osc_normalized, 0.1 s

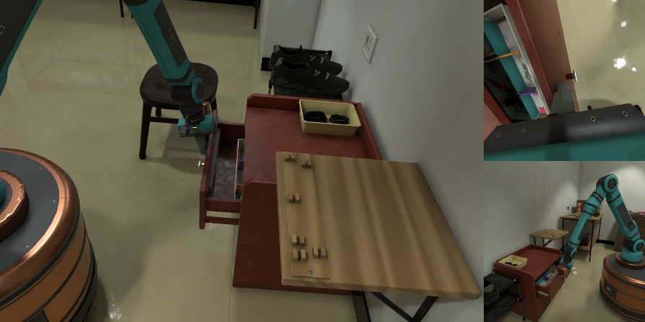R 596 381 411, 23 -1 -97, -97 0 -23, 0. Base. Camera 691 -646 1209, 3 78 -63, 100 3 8

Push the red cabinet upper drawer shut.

[0.103, 0.000, 0.001, 0.000, 0.000, 0.000, 1.00, 0.000, 0.000, 0.000]
